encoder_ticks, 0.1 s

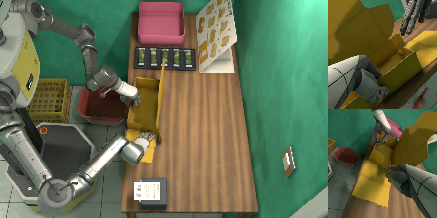R joints 52 61 -71 109 82 -45 -20, 579 -210 868, -3 -8 -100, 27 96 -9, 38, tips 30 105 101, 29 152 108, 5 166 110, -20 157 105. L joints 24 30 -61 119 -3 -82 65, 526 69 846, 9 -1 -100, -98 15 -9, 0, tips 17 -41 133, 22 -55 134, 7 -54 134, -11 -53 130. Torso joints 783. Base. Camera 668 -899 2418, 1 52 -85, 100 4 4
2643,2746,1240,3289,2985,1538,1815,38,30,105,101,29,152,108,5,166,110,-20,157,105,2326,2393,1352,3404,2019,1113,2793,0,17,-41,133,22,-55,134,7,-54,134,-11,-53,130,783,0,0,2048

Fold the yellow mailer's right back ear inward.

2641,2732,1244,3191,3046,1529,1716,38,31,105,101,29,155,104,5,166,110,-20,157,105,2323,2391,1350,3394,2016,1119,2797,1,11,-65,123,22,-41,127,6,-47,131,-11,-49,128,783,0,0,2048
